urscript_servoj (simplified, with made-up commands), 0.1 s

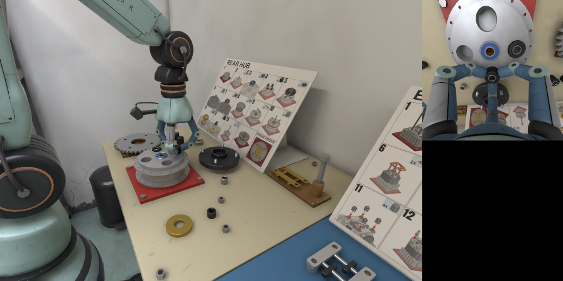R joints -7 -15 131 -2 54 -44, 274 29 67, -1 -1 -100, 61 79 -1, 21, tips 0 -19 132, 17 9 132, -15 8 132. Torso joints 126. Base. Camera 66 -462 345, 49 76 -42, 84 -54 1
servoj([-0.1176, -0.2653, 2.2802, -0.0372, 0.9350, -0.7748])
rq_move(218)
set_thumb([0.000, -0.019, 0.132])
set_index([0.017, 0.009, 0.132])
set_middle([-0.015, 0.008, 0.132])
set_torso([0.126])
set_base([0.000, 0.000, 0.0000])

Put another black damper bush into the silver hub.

servoj([-0.1173, -0.2609, 2.2855, -0.0374, 0.9252, -0.7745])
rq_move(244)
set_thumb([0.000, -0.014, 0.128])
set_index([0.009, 0.003, 0.127])
set_middle([-0.007, 0.004, 0.128])
